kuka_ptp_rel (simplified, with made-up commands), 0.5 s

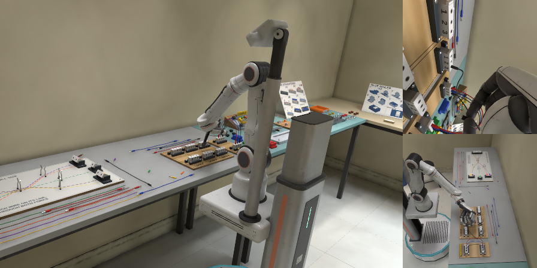R joints 12 3 138 -127 61 49, 480 -324 139, -19 -91 -38, 98 -21 0, 0, tips 25 55 155, 26 76 157, 9 64 89, -14 61 79, -31 60 72. Torso joints 414. Base. Camera -760 1368 785, 60 -74 -31, -74 -66 12

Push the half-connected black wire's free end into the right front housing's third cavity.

PTP_REL {A1 2.30, A2 6.61, A3 1.74, A4 -9.29, A5 3.23, A6 8.87}
SET_thumb({thumb_x -0.6, thumb_y -3.3, thumb_z 1.5})
SET_index({index_x -1.0, index_y 3.7, index_z 2.0})
SET_middle({middle_x 0.0, middle_y 0.5, middle_z -1.3})
SET_ring({ring_x 0.3, ring_y 1.0, ring_z -0.6})
